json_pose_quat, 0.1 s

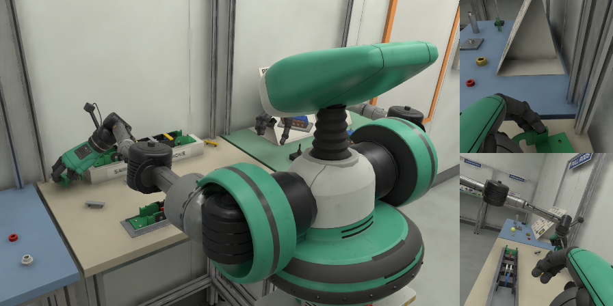R 488 -257 1026, -26 54 -80, 28 83 47, 69, tips 15 5 125, 23 89 125, 6 89 126, -10 40 66, -22 39 59. L 756 304 934, 54 14 -83, 27 -96 2, 45, tips 16 -16 124, 24 -74 125, 7 -79 126, -10 -41 58, -21 -41 52. Base. Camera -386 555 1562, 72 -53 -45, -58 -81 4
{"right": {"position": [0.488, -0.257, 1.026], "rotation": [0.169, -0.102, -0.943, -0.269], "gripper": 0.069, "thumb": [0.015, 0.005, 0.125], "index": [0.023, 0.089, 0.125], "middle": [0.006, 0.089, 0.126], "ring": [-0.010, 0.040, 0.066], "little": [-0.022, 0.039, 0.059]}, "left": {"position": [0.756, 0.304, 0.934], "rotation": [0.033, -0.946, -0.134, -0.292], "gripper": 0.045, "thumb": [0.016, -0.016, 0.124], "index": [0.024, -0.074, 0.125], "middle": [0.007, -0.079, 0.126], "ring": [-0.010, -0.041, 0.058], "little": [-0.021, -0.041, 0.052]}, "base": [0.000, 0.000, 0.000]}

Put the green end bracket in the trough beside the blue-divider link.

{"right": {"position": [0.487, -0.257, 1.027], "rotation": [0.168, -0.102, -0.943, -0.269], "thumb": [0.015, 0.004, 0.125], "index": [0.023, 0.088, 0.125], "middle": [0.006, 0.088, 0.126], "little": [-0.021, 0.039, 0.059]}, "left": {"position": [0.747, 0.294, 0.972], "rotation": [0.024, -0.950, -0.103, -0.293], "gripper": 0.031, "thumb": [0.018, -0.045, 0.117], "index": [0.023, -0.062, 0.123], "middle": [0.006, -0.061, 0.121], "ring": [-0.010, -0.041, 0.057]}}
